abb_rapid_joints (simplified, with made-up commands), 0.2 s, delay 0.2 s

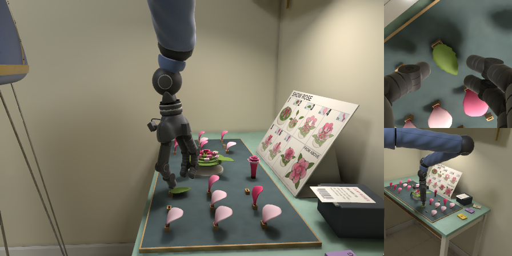R joints 88 46 -121 119 -61 -22 121, 599 -260 874, 9 -3 -100, 79 62 5, 47, tips 0 -36 177, 15 34 178, -15 34 178. Torso joints 865. Base. Camera 435 -926 1174, 28 93 -23, 96 -29 -2
MoveAbsJ [88.1,45.6,-121.4,118.8,-61.1,-22.0,121.4], v10, fine, tool0;
g_MoveTo 47.2;
Set_thumb [0.0,-35.6,176.8];
Set_index [15.2,34.0,178.4];
Set_middle [-15.2,34.1,177.9];
Set_torso [865.5];
Set_base [0.0,0.0,0.0];

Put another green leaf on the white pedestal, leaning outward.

MoveAbsJ [86.0,44.8,-122.6,116.7,-58.3,-23.5,119.7], v50, fine, tool0;
g_MoveTo 47.8;
Set_thumb [0.0,-35.9,176.8];
Set_index [15.2,34.3,178.4];
Set_middle [-15.2,34.6,177.8];
Set_torso [863.5];
